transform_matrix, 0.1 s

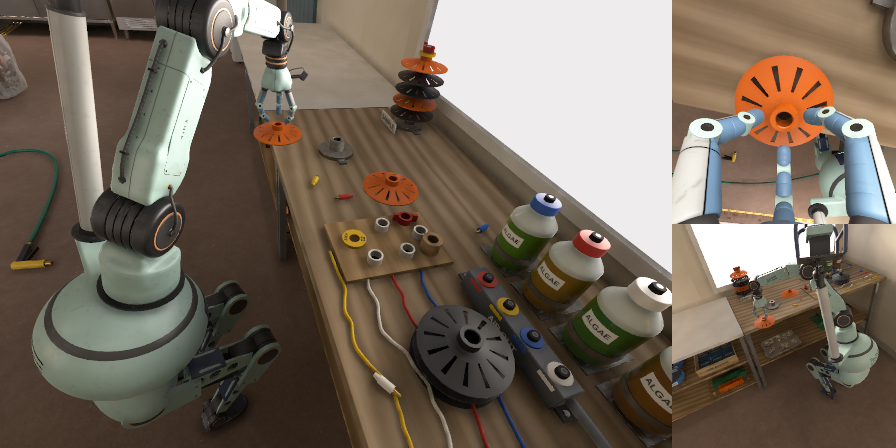R 460 288 861, 1 0 -100, -61 -79 -1, 52, tips 0 -34 146, 30 17 146, -29 16 146. Base. Camera -47 -575 1324, 51 53 -67, 78 -62 10
matrix: 0.792 -0.610 0.005 0.460 -0.610 -0.792 0.003 0.288 0.002 -0.005 -1.000 0.861; gripper: 0.052; thumb: 0.000 -0.034 0.146; index: 0.030 0.017 0.146; middle: -0.029 0.016 0.146
base: 0.000 0.000 0.000

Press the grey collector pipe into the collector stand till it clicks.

matrix: 0.793 -0.610 0.004 0.459 -0.610 -0.793 0.002 0.288 0.002 -0.005 -1.000 0.878; middle: -0.029 0.017 0.146
